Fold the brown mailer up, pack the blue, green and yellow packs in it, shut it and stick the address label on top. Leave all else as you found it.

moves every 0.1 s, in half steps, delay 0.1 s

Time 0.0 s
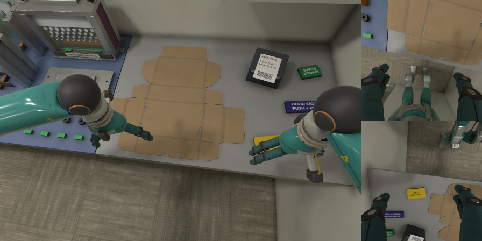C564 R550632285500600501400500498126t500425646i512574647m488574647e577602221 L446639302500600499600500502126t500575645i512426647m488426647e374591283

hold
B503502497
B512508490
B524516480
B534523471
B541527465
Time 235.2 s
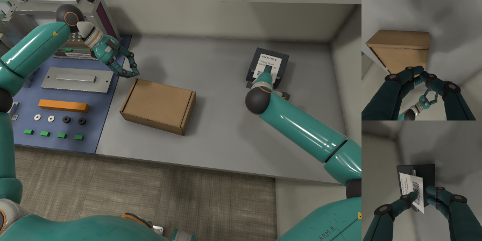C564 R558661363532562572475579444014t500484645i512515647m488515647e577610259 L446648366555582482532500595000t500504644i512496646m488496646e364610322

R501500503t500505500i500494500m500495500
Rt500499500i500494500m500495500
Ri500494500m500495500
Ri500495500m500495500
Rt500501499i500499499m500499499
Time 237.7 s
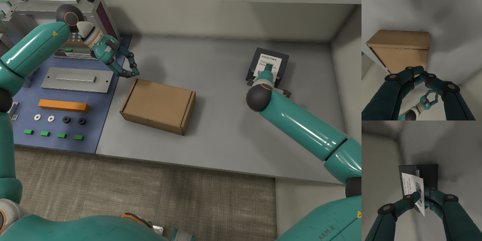C564 R558659364532562572475579444000t500490644i512503646m488504645e578610259 L446648367555582482532500595000t500504645i512495646m488496646e364610322

R498468495 Lt500499500m500501500
R496462492
R496454492
R495448492 Lt500500499i500501500
R492446487
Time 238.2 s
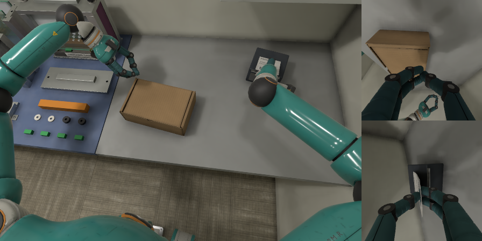C564 R557648361532562572475579444000t500490644i512503645m488504645e578605257 L446648366555582482532500595000t500504645i512495647m488496647e364610322

R484446486t500507498m500495498e501470492 Le500502500
R467456484 Lt500498500i500501499m500502499
R450470484500498500500 Li500501499
R431484486i500494498m500494497
R420494486500498500500 Lt500499500i500501500
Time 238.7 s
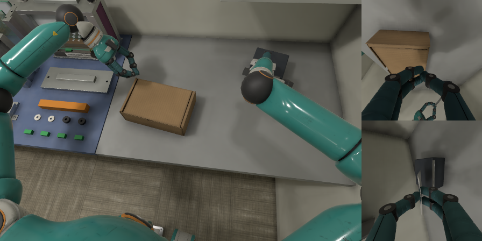C564 R544638356531561572475579444000t500490644i512503646m488504645e577600258 L446648366555582482532500595000t500504645i512495646m488496647e364611322

R414500486 Li500501500m500501500
R414502486500498500500e467498543
R413500488500496500500t500508497i500493497m500493497e467496545
R413500488498496499500e461498550 Lt500500499
R416500487e456496550 Lm500501499
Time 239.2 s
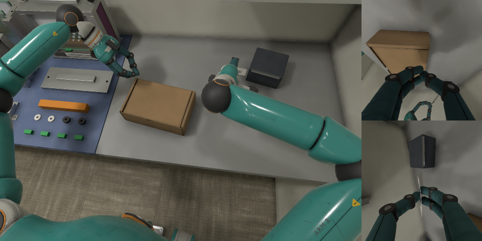C564 R522638353530561573477579443000t500490645i512503646m488504645e568600270 L446648366555582482532500595000t500504645i512495647m488496647e364611322

R414502486500498500500e453496549
R414500486500496500500 Lt500498499m500501499
R414500486 Li500502499m500502499
R414500486500496500500
R413500488
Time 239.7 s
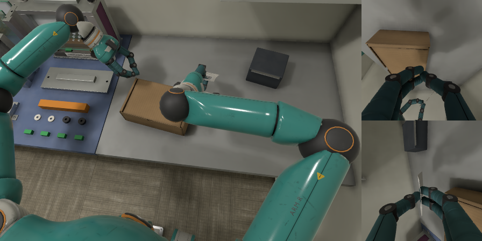C564 R496638348528561574479579442000t500490645i512503646m488504645e553600283 L446648366555582482532500595000t500504645i512496646m488496646e364611322

R414500486500498500500
R412500485500498500500e429494538
R414500486500496500500e426492533
R417500487e425476526
R418502485e426470522
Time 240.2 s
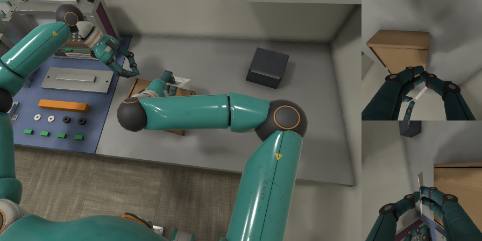C564 R472638344526561575480579442000t500490645i512503646m488504645e533598293 L446648366554582482532500595000t500504645i512496646m488496646e364611322

R428498489500498500500e432464512
R450500492e451472506
R472500496500498500500e471486502
R488500498
hold
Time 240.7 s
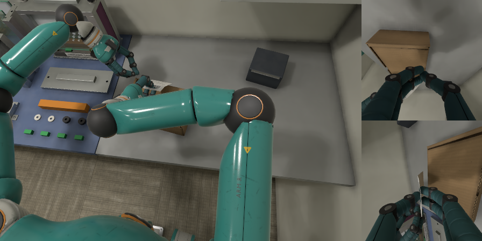C564 R462639342525561575481579442000t500490645i512503646m488504645e521592295 L446648366555582482532500595000t500504645i512496646m488496646e364611322

hold
hold
hold
R500500500
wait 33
R500508500 L505502498
R499516497 L513504494
R499524496 L519506490
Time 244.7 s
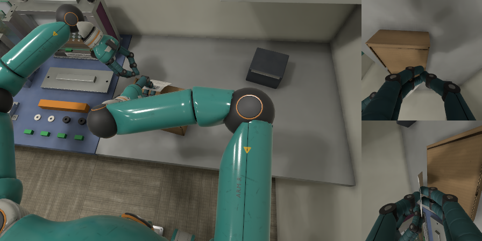C564 R462639342525561575481579442000t500490645i512503646m488504645e521593295 L446648366555582482532500595000t500504645i512496646m488496646e365611322

R499528496 L524508487
R498526493 L526508486
R496524492 L527508484
R497522490 L525508484
R497522490 L527510484
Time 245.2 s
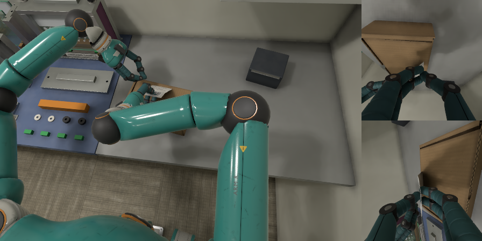C564 R461647340525561575481579442000t500490645i512503646m488504645e520597296 L454650362555582482532500595000t500504645i512496646m488496646e367612323

R497522490 L533512484
R497522490 L538514482
R497522490e491498501 L543516481
R497520490e487490500 L543518481
R496516492e487490500 L538518484
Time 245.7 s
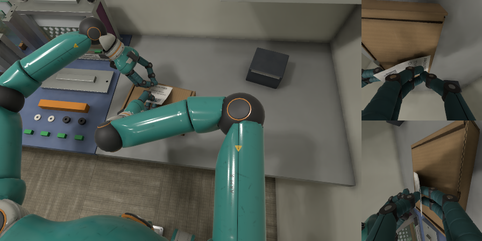C564 R461653338525561575481579442000t500490645i512503646m488504645e518599297 L464655357555582482532500595000t500504645i512496646m488496646e372614325

R498512495e494494500 L530518487
Re494494500 L518520492
R501502498 L508520496
L503516499e504500501
L502510501
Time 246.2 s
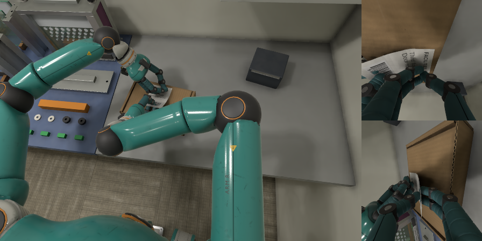C564 R460655337525561575481579441000t500490645i512503646m488504645e517597297 L469659355555582482532500595000t500505645i512496646m488496646e375616325

L502510501t500498499
hold
L499510502t500497499
hold
Rt500506498i500494498m500495498
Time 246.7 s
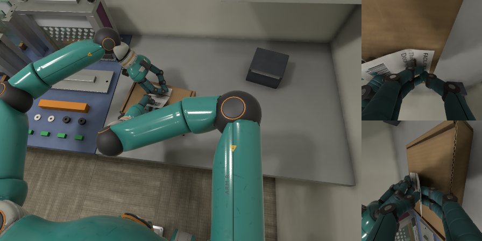C564 R460655337525562575481579441000t500490645i512503646m488504645e517597297 L469659355555582482532500595000t500504645i512497645m488496646e375616325

Rt500502499i500498499m500498499
Rt500499500i500501500m500501500 Lt500498499
Rt500498500i500502500m500502500
Rt500497500i500504500m500503500
Rt500496500i500505500m500504500
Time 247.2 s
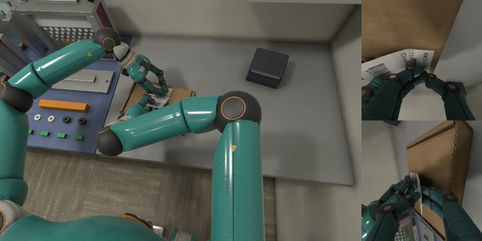C564 R460655337525562575481579441001t500488645i512505647m488506646e517597297 L469659355555582482532500595000t500504645i512497645m488496646e375616325

Rt500491500i500516499m500513500
Rt500494500i500517499m500514500
Rt500496500i500515499m500513500
Ri500510499m500508500
hold
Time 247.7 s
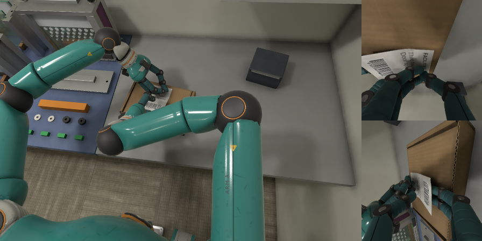C564 R460655337525561575481579442025t500481645i512523646m488523646e517597297 L469659355555582482532500595000t500504645i512496645m488496646e375616325

Rt500499500i500503499m500499500
R497498497i500501499m500496500
R497496497i500500499m500495501
Ri500497500
R502496501i500495501m500498500
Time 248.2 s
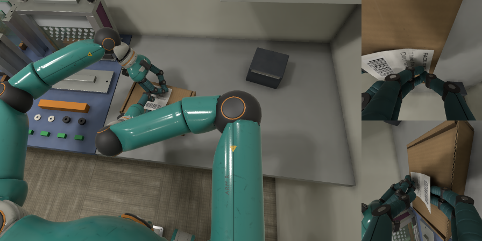C564 R460654337525561575481579441025t500480645i512523646m488520647e517597296 L469659355555582482532499595000t500504645i512497645m488496646e375616325

R501494503
R500494500i500497501
R498496495
R495498485
R492498476e484488498
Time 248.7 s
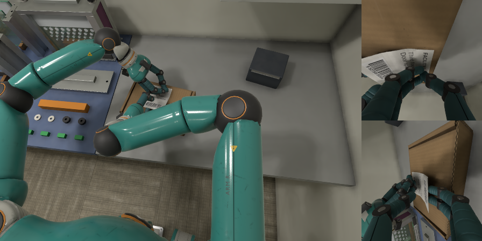C564 R459652335525561575481579442022t500480645i512520647m488519646e517596296 L469659355555582482532500595000t500504645i512497645m488496646e375616325

R490498469e478476496
R490500469e478476496
R496500471497500503500e489472494
R507498475492500505500e510466491 Lt500499499
R530496483483496511500e556476486 Li500501500
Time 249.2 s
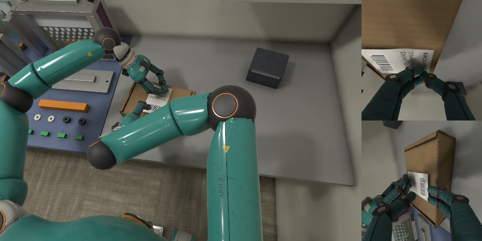C564 R458652327523564573480577440022t500480645i512519647m488519646e514588295 L469659355555582482532499595000t500504645i512497645m488496646e375616325

R551492493474494518500e604486478
R566490498468492523500e629506468 L499510502499500502500t500498499m500502499
R568490501469492521500e629520461
R564500512474492518500e604522459
R553506523480494514500e575512463
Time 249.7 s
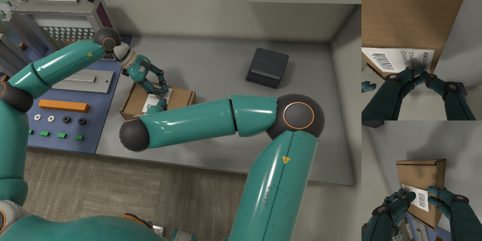C564 R474650326506583555473555421022t500480645i512519647m488519646e544590286 L469659355555582482532500595000t500505644i512497645m488497646e375616325

R539516533
R527524537
R514528526
R507524515500500500500
R502518507
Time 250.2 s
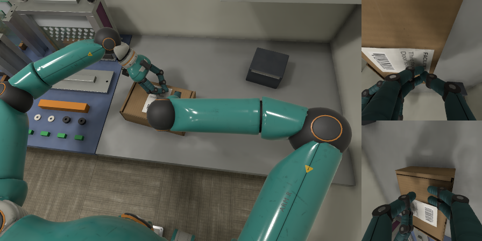C564 R481657333502586551473550418022t500480645i512519647m488519646e550594284 L469659355555582482532500595000t500505644i512497645m488497646e375615325

R501514504
R501510503 Li500500501
hold
hold
R501510503i500504502 L504510501
R501514503i500505502 L510510502
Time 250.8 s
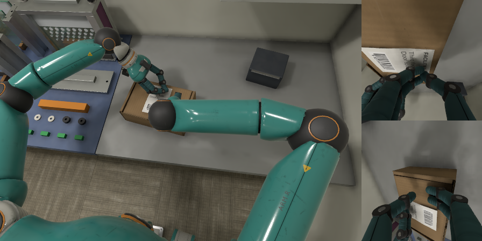C564 R480658333503586552473550418020t500480645i512515645m488518646e550595284 L470659355555582482532500595000t500505644i512497645m488497646e375616325

R503516503i500506502 L521510501
R502518505i500508503 L525508501
R502518505i500510504m500502501 L520508492
Ri500511505m500503502 L509508480t500499499
Ri500512505 L496508464i500498501
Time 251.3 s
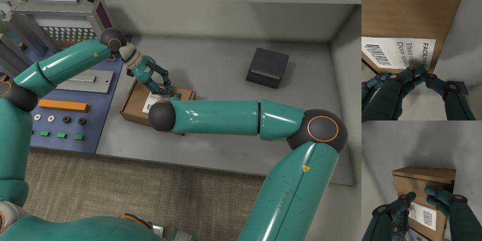C564 R480658333502586551473550418018t500480645i512513644m488517645e550596284 L474659352555582482532499595000t500506645i512498645m488497646e378616326

Ri500514505m500504502 L483508453
Ri500515505m500505502 L479508448
Ri500516505 L478508449
Ri500517506m500506503 L477506451
Ri500518506 L473506456
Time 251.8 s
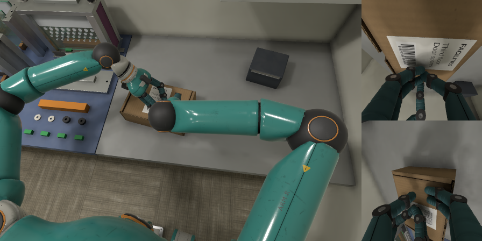C564 R480658333502586552473550418019t500480645i512514645m488517646e550596284 L468659338555582483532499595000t500506644i512498645m488497646e367615323

Ri500519506m500506502 L466506475
Ri500520505m500506502 L459504496
Ri500521505m500506502 L457504514
L461504526
Ri500522505m500506502 L481504540
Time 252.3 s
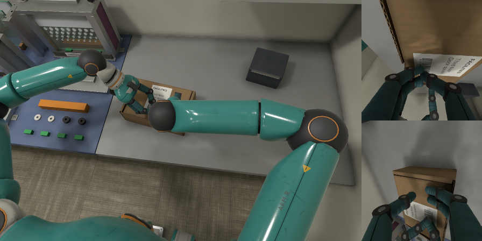C564 R480658333502586552473550418020t500480645i512515645m488518647e550596284 L459659338555582482532499595000t500505644i512496646m488497646e359614319

Ri500523505m500507502 L501504549
Ri500524506 L513506553
L518506557i500501500
Ri500525506 L519506560
Ri500525505 L518506557
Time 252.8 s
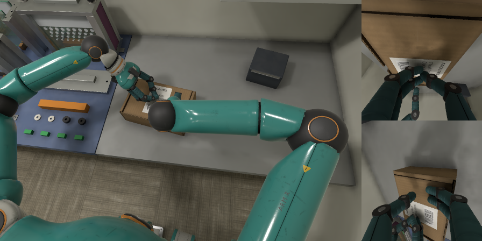C564 R481657333503585552473551418021t500480645i512516646m488519647e550596284 L462659353555582482532500595000t500505644i512495646m488497646e367616323

Ri500526505 L515508546
L511508534
Ri500527505 L505510521i500502500
Ri500528505
hold
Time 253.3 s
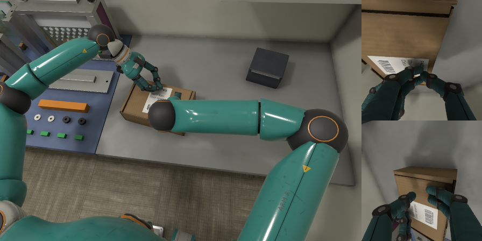C564 R481657333503585552473551418021t500480645i512516646m488519647e550596284 L464659358555582482532500595000t500505644i512495646m488497646e373616325

Ri500529505
R501502504500500500500
Ri500530504 Li500503500
Ri500527503m500500499
Rm500496498 L499510504t500498500
Ri500523502
R499502502500500500500i500522502m500497499
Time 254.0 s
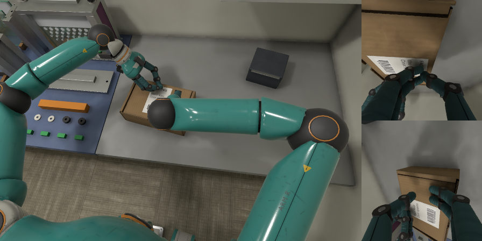C564 R481656334503585553473552419025t500480645i512523648m488521647e550595284 L464659358555582482532500595000t500505645i512496646m488497646e373616325

Ri500521502m500498500
Ri500517502
Ri500513502
Ri500512502
R499502502500500500500i500510502
Ri500508502
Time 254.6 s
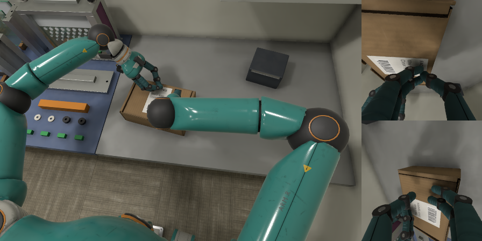C564 R481655335504585553474552419027t500480645i512528649m488519647e550594284 L464659358555582482532500595000t500505645i512496646m488497646e373616325

Ri500505501
R500504500i500503500
Rt500498500m500502500
R501516498497500501500t500496500m500504500 L499506504t500501500i500500499m500499500
R500532494497502503500i500503499 L499500504t500510501i500492501m500491501
R500528494497502503500i500504500 L494486504t500518500i500485500m500485500
R503510499i500508502 L483472505t500518500i500483500m500482500
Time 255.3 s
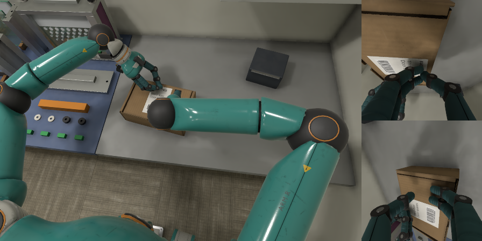C564 R480657333502585552473550418028t500476645i512520645m488522646e550596284 L464658359554582482532500595007t500513645i512489647m488490647e373615325

R506488494 L462466505i500488500
R512468483i500511503 L438466505t500505500
R519454464i500506502 L423466506
R527448442i500496500 L412468509t500500501
R531448431i500493499e538460454 L410470508i500499500
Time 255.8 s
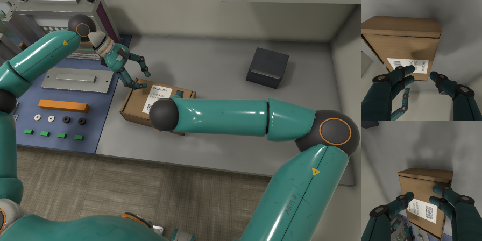C564 R485648326502586552472550418033t500476645i512529648m488523646e556591279 L446648361554582482531500595030t500525645i512478646m488477646e361611320

R535450427e540460448 L410470508t500499500
R531460439e533472455 L410470508
R522474457498500499500e522482468 L414472507
R511486476e513488481 L431478507
L453484506
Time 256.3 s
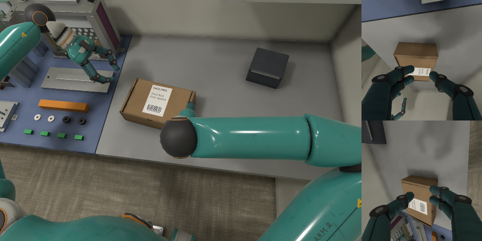C564 R492639312502585552473550418030t500476645i512524647m488523646e564584268 L425641362555582482531500595030t500524645i512477646m488477646e349607313

R500500500 L475492504
L491498501
hold
R500500500 L500500500
hold
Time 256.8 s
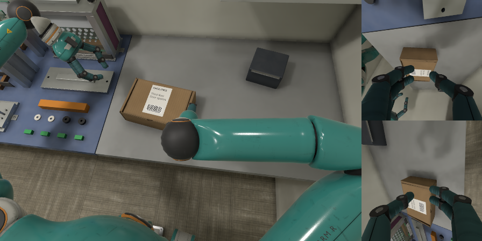C564 R492639311503586551473550418030t500476645i512523647m488523646e564583268 L420639363554582482532500595030t500524645i512477646m488477646e348606312

hold
hold
hold
hold
hold
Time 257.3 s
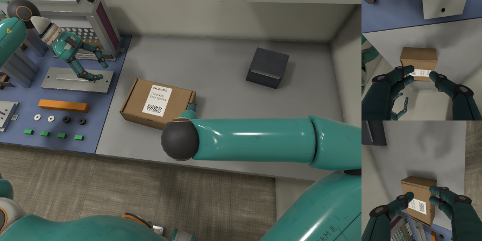C564 R492639311503586551473550418030t500476645i512523647m488523646e564583268 L420639363554582482532500595030t500524645i512477646m488477646e348606313

done
